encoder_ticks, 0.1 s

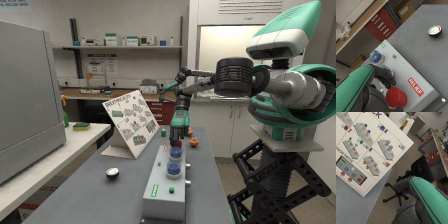R joints 98 74 -86 105 -107 65 -146, 545 -338 195, 0 0 -100, 100 0 0, 96, tips 15 -12 123, 21 106 124, 4 106 125, -13 107 122, -28 104 102. L joints 110 25 -112 99 85 -106 152, 469 135 113, -2 0 -100, -13 -99 1, 47, tips 15 -16 125, 24 -78 126, 6 -77 125, -10 -40 66, -22 -39 59. Torso joints 274. Base. Camera 433 799 438, 10 -95 -28, -99 -11 1
3165,2893,1073,3243,825,2788,390,96,15,-12,123,21,106,124,4,106,125,-13,107,122,-28,104,102,3295,2335,776,3178,3012,843,3780,47,15,-16,125,24,-78,126,6,-77,125,-10,-40,66,-22,-39,59,274,0,0,2048

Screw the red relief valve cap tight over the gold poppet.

3164,2891,1072,3241,825,2787,390,96,15,-12,123,21,106,124,4,106,125,-13,107,122,-28,104,102,3283,2322,782,3144,3039,823,3818,39,15,-20,125,24,-73,126,6,-72,125,-10,-40,65,-22,-40,59,274,0,0,2048
